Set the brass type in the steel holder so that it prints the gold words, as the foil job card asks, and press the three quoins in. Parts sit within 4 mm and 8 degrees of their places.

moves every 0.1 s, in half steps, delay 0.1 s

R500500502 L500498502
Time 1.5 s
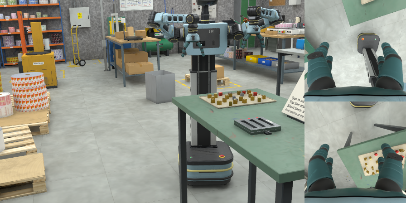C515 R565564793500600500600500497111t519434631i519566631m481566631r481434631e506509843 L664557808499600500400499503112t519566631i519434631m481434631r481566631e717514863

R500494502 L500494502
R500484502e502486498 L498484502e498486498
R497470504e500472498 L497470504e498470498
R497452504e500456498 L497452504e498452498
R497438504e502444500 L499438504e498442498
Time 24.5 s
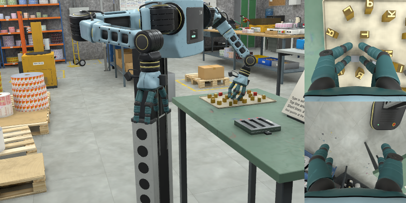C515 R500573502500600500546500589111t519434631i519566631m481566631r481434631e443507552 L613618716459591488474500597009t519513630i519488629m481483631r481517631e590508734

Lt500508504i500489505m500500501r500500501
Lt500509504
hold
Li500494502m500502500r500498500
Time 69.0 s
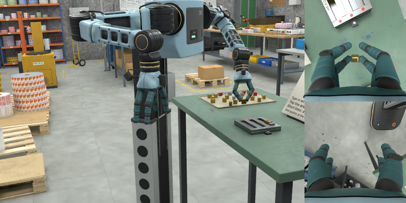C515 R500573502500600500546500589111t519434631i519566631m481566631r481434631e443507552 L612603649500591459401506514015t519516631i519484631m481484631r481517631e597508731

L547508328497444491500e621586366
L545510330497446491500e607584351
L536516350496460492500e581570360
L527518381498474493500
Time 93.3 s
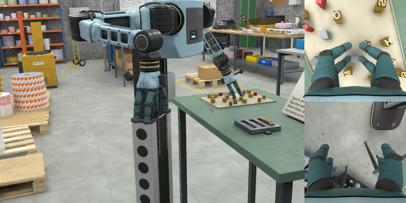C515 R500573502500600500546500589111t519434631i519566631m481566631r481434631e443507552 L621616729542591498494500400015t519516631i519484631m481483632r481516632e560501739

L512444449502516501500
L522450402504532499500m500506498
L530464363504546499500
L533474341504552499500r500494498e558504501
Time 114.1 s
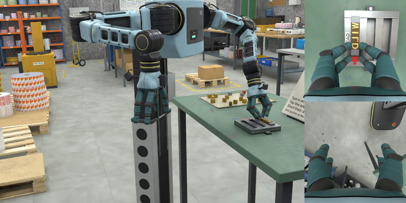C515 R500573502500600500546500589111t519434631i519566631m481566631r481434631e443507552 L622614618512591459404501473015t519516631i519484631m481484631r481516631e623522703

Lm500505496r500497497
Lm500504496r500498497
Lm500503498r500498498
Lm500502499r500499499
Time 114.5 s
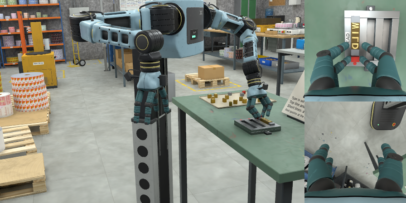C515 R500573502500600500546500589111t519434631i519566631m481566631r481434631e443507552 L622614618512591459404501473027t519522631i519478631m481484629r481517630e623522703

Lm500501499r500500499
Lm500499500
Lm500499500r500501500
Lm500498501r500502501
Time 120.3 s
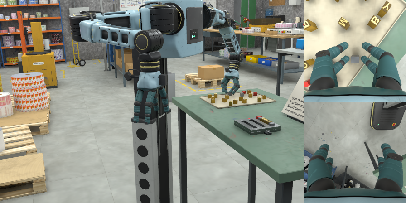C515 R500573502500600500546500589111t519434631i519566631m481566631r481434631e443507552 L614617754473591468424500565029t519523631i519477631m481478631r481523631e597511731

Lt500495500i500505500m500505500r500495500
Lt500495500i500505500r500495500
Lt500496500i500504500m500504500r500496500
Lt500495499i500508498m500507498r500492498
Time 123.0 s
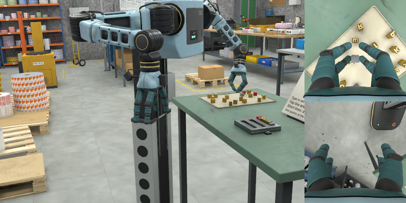C515 R500573502500600500546500589111t519434631i519566631m481566631r481434631e443507552 L618604712485591462410503543014t519515631i519485631m481483631r481517631e578495737

L497494327497468497500
L493496328497468497500
L491496327495468496500m500507497r500493497e552526487
L489498327495468496500r500492497
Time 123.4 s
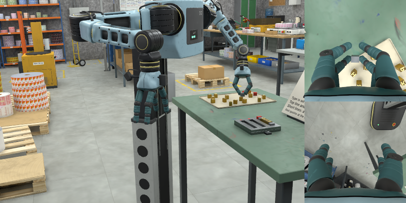C515 R500573502500600500546500589111t519434631i519566631m481566631r481434631e443507552 L618604686493591460404505528014t519515631i519485631m481483631r481517631e583494736

L485498328495470496500m500508497
L485498328497468495500
L482498329497468495500
L482498329498468493500
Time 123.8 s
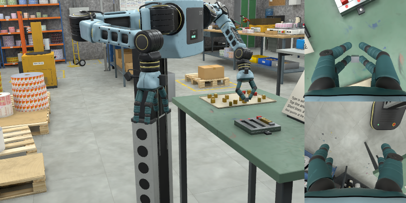C515 R500573502500600500546500589111t519434631i519566631m481566631r481434631e443507552 L617604659501591459401507512014t519515631i519485631m481483631r481516631e593502733

L482500331498468493500
L479502332498466493500m500509497
L477502333498466493500r500491497e587618376
L472504334497466495500e574618356
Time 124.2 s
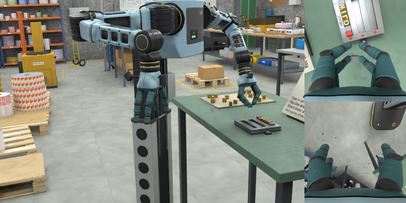C515 R500573502500600500546500589111t519434631i519566631m481566631r481434631e443507552 L614604632510591459401509496014t519515631i519485631m481483631r481516631e608518722

L468506333497468495500e558612340
L468510335499472496500e538606330
L468514354501480496500m500510497e519588345
L470518380501488498500e505566370
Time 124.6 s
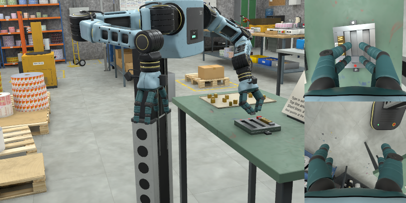C515 R500573502500600500546500589111t519434631i519566631m481566631r481434631e443507552 L611605610518590461403511481014t519515631i519485631m481483631r481516631e619536699

L478516422
Lr500490497
hold
Lm500510497
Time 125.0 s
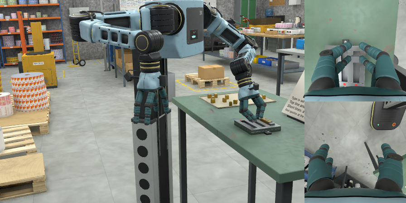C515 R500573502500600500546500589111t519434631i519566631m481566631r481434631e443507552 L607608590522590462404513474014t519515631i519485631m481484631r481516631e619545682

hold
L499500502
hold
Lr500489497
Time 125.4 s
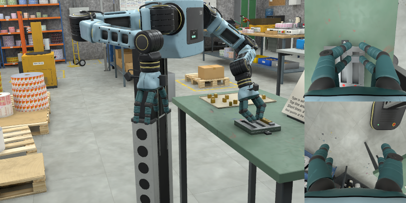C515 R500573502500600500546500589111t519434631i519566631m481566631r481434631e443507552 L607608590522590462404513474014t519515631i519485631m481484631r481516631e619545682

Lm500511496
L500500506
hold
Lr500489496
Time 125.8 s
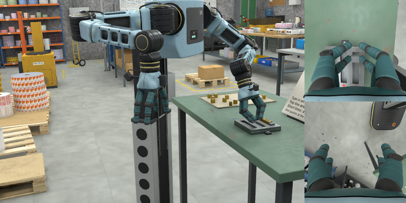C515 R500573502500600500546500589111t519434631i519566631m481566631r481434631e443507552 L607608590522590462404513474014t519515631i519485631m481484631r481516632e619545682

hold
L499498502
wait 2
L499500502m500512496r500488495
L500504500
L502510501
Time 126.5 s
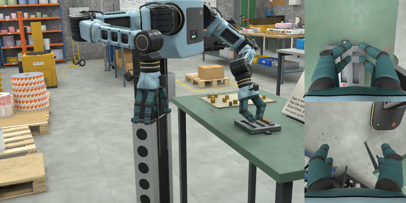C515 R500573502500600500546500589111t519434631i519566631m481566631r481434631e443507552 L607608590522590462404513474014t519515631i519485631m481484631r481516632e619545682

L503512499m500512495
L502514501
L502514501
L501514503m500512495r500488495
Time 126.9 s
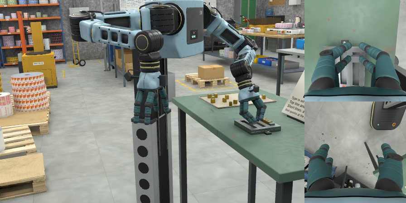C515 R500573502500600500546500589111t519434631i519566631m481566631r481434631e443507552 L607610590522590462404513474014t519515631i519485631m481484631r481516631e619546682

L499514502
L499512502
L497510501
L496506501m500513495
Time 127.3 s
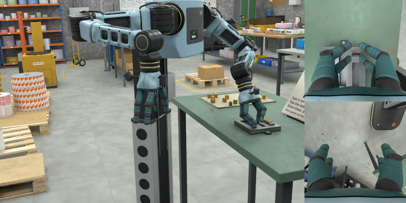C515 R500573502500600500546500589111t519434631i519566631m481566631r481434631e443507552 L607612590522590462404513474014t519515631i519485631m481484631r481516631e618546681

L494504500499500504500
L498504499497500510500
L504504499495500515500r500487495
L508506496494500519500
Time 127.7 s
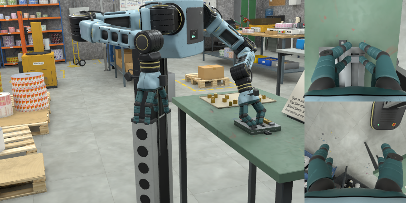C515 R500573502500600500546500589111t519434631i519566631m481566631r481434631e443507552 L607613590521590462404511474014t519515631i519485631m481484631r481516631e618547681

L508504496494500519500
hold
hold
Lm500514495
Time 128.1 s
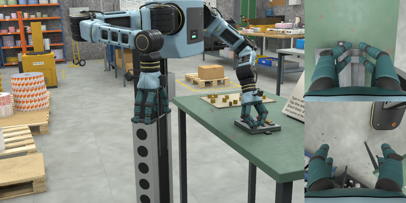C515 R500573502500600500546500589111t519434631i519566631m481566631r481434631e443507552 L608614589512591460403501474014t519515631i519485631m481484631r481516631e618546683

hold
hold
Lt500507500i500493500m500506496r500495496
Lm500505497r500496496
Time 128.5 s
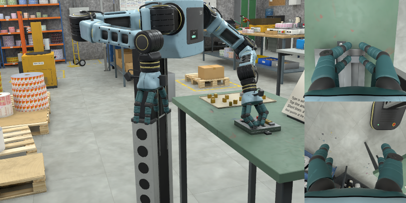C515 R500573502500600500546500589111t519434631i519566631m481566631r481434631e443507552 L608614589511591459403500474014t519515631i519485631m481484631r481516631e619546683

Lm500504497r500497497
Lm500503498r500498498
Lm500502499r500498499
Lm500501499r500499499
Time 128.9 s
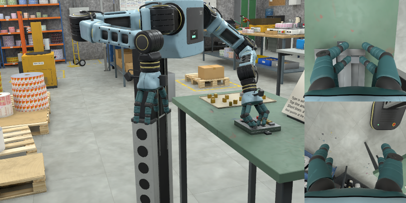C515 R500573502500600500546500589111t519434631i519566631m481566631r481434631e443507552 L608614589511591459403500474028t519522631i519478631m481483630r481517629e619546683

Lr500500499
Lm500500499r500501500
Lm500499500r500502501
Lm500498501r500502501
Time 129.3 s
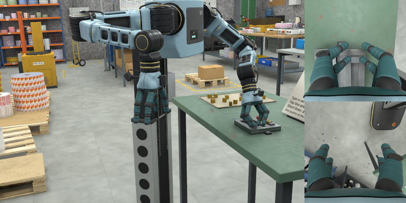C515 R500573502500600500546500589111t519434631i519566631m481566631r481434631e443507552 L608614589511591459403500474028t519522631i519478631m481482629r481518629e619546683

Lm500496502r500503502
Lm500496502r500503502
hold
L501494503
L501486503m500499500
L499472502e510486501
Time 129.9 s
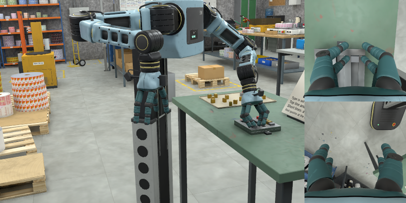C515 R500573502500600500546500589111t519434631i519566631m481566631r481434631e443507552 L608614589511591459403500474028t519522631i519478631m481478631r481522631e619546683

L499456502
L505446525500510500500
L522448572500534500500
L534458620500558500500
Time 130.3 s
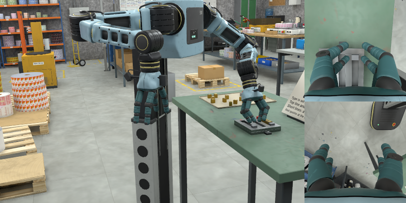C515 R500573502500600500546500589111t519434631i519566631m481566631r481434631e443507552 L608609589511591459403500474028t519522631i519478631m481478631r481522631e620543684

L543470652500576500500
L547478665499582502500
L550484669499584502500
L551486667499584502500
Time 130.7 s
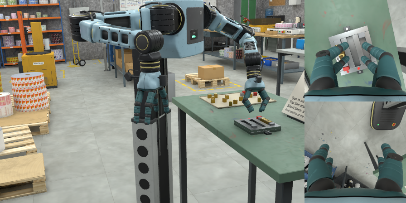C515 R500573502500600500546500589111t519434631i519566631m481566631r481434631e443507552 L613603609497591459400500509028t519522631i519478631m481478631r481522631e620529704

L551488667499584502500
L549492666499584502500
L551494667497584501500
L551496667497584501500
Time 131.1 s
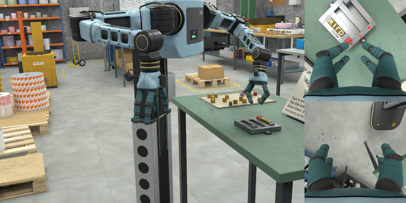C515 R500573502500600500546500589111t519434631i519566631m481566631r481434631e443507552 L620601632481591463412500547028t519522631i519478631m481478631r481522631e612516720

L550498669499582502500
L550502669499582502500
L550502669502582501500
L551504667502582501500
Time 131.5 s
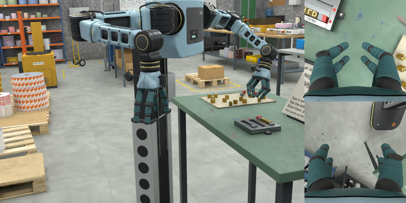C515 R500573502500600500546500589111t519434631i519566631m481566631r481434631e443507552 L628601662465591476445501583028t519522631i519478631m481478631r481522631e606512725

L551506667502582501500
L553510667502580501500
L553512667502580501500
L550516656502568501500
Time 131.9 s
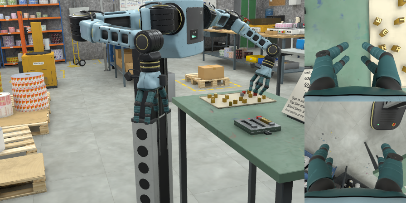C515 R500573502500600500546500589111t519434631i519566631m481566631r481434631e443507552 L635602685459591491480501598028t519522631i519478631m481478631r481522631e605511726

L542520633502548501500
L532520600
L518514562
hold
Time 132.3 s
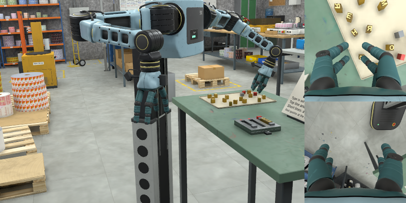C515 R500573502500600500546500589111t519434631i519566631m481566631r481434631e443507552 L643605710458591505515501599028t519522631i519478631m481478631r481522631e606512725

hold
hold
hold
hold
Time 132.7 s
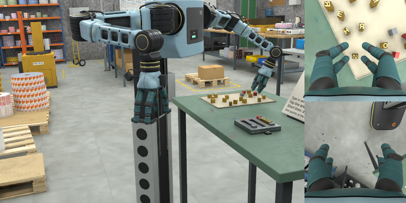C515 R500573502500600500546500589111t519434631i519566631m481566631r481434631e443507552 L644606714458591507516500599028t519522631i519478631m481478631r481522631e606513725

hold
hold
L499500497
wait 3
L500520500
L502538501
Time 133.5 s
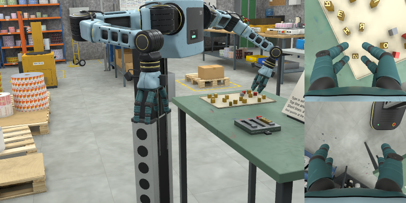C515 R500573502500600500546500589111t519434631i519566631m481566631r481434631e443507552 L644606714458591507516500599028t519522631i519478631m481478631r481522631e606513725

L502552501
L503554499
L501546498
L500534500
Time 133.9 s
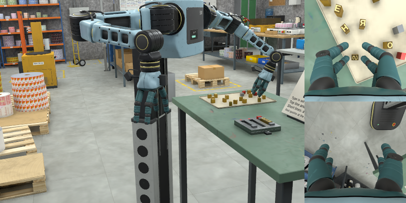C515 R500573502500600500546500589111t519434631i519566631m481566631r481434631e443507552 L645613714458591507516500599028t519522631i519478631m481478631r481522631e609516722

hold
L498508499
hold
Lt500494500i500505500m500505500r500494500
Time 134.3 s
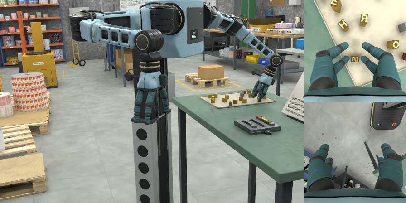C515 R500573502500600500546500589111t519434631i519566631m481566631r481434631e443507552 L645617714458591507516500599028t519522631i519478631m481478631r481522631e610519721

hold
Lt500495500i500505500m500505500r500494500
Lt500497499i500505499m500504499r500495499
Lt500492497i500512496m500512496r500488495
